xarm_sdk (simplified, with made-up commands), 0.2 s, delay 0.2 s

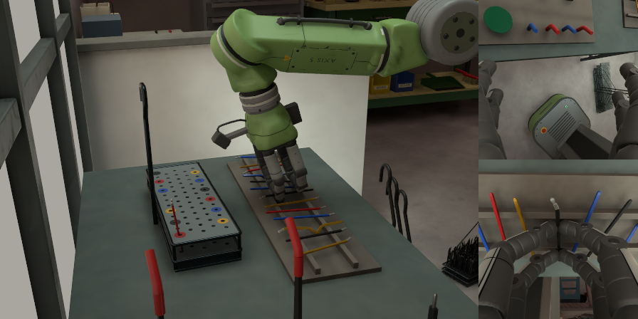R 473 -513 29, -24 14 -96, -50 -87 0, 0, tips 18 -7 147, 18 8 147, -18 6 146, -18 -6 146. L 601 37 140, 11 -58 -81, -59 -69 41, 126, tips 18 74 147, 18 -74 147, -18 -74 147, -18 74 147. Base. Camera 1078 -1 394, -65 -67 -37, -71 70 -3
right.set_servo_cartesian([472.8, -512.5, 28.8, -179.9, 16.1, -29.7])
right.set_gripper_position(0)
right.move_thumb(18.4, -7.3, 146.8)
right.move_index(18.4, 8.0, 146.6)
right.move_middle(-18.4, 6.4, 146.3)
right.move_ring(-18.4, -6.4, 146.3)
left.set_servo_cartesian([601.4, 37.1, 140.3, 153.0, -24.7, -28.2])
left.set_gripper_position(850)
left.move_thumb(18.4, 74.0, 146.6)
left.move_index(18.4, -74.1, 146.5)
left.move_middle(-18.4, -74.1, 146.5)
left.move_ring(-18.4, 74.1, 146.5)
base.move(0.0, 0.0, 0.0)

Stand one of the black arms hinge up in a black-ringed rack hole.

right.set_servo_cartesian([475.8, -512.8, 44.4, -178.5, 13.5, -28.4])
right.move_thumb(18.4, -3.7, 145.5)
right.move_index(18.4, 3.3, 144.9)
right.move_middle(-18.4, 1.9, 144.5)
right.move_ring(-18.4, -1.9, 144.5)
left.set_servo_cartesian([601.3, 37.3, 140.3, 152.9, -24.7, -28.2])
base.move(0.0, 0.1, 0.0)
